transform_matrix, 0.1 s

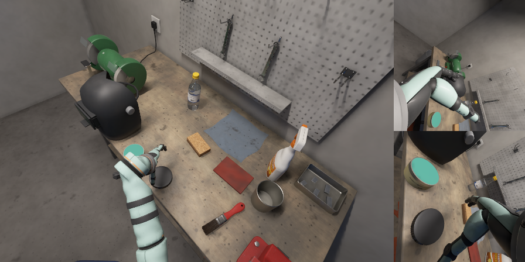R 476 -385 104, -1 -26 -96, 99 -13 2, 81, tips 12 -31 89, 18 109 90, 3 110 92. L 437 -6 421, 54 -83 15, -79 -43 43, 81, tips 13 10 103, 18 -89 104, 3 -89 105. Camera 143 -478 765, 61 -5 -79, 1 -100 8
right matrix: 0.135 0.991 -0.013 0.476 0.956 -0.133 -0.263 -0.385 -0.262 0.023 -0.965 0.104; gripper: 0.081; thumb: 0.012 -0.031 0.089; index: 0.018 0.109 0.090; middle: 0.003 0.110 0.092
left matrix: 0.294 -0.791 0.536 0.437 0.346 -0.435 -0.831 -0.006 0.891 0.430 0.146 0.421; gripper: 0.081; thumb: 0.013 0.010 0.103; index: 0.018 -0.089 0.104; middle: 0.003 -0.089 0.105

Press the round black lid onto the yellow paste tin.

right matrix: 0.134 0.991 -0.013 0.477 0.956 -0.133 -0.262 -0.385 -0.262 0.023 -0.965 0.084; thumb: 0.012 -0.021 0.098; index: 0.018 0.100 0.098; middle: 0.004 0.100 0.100
left matrix: 0.293 -0.792 0.536 0.437 0.347 -0.434 -0.831 -0.006 0.891 0.430 0.147 0.421
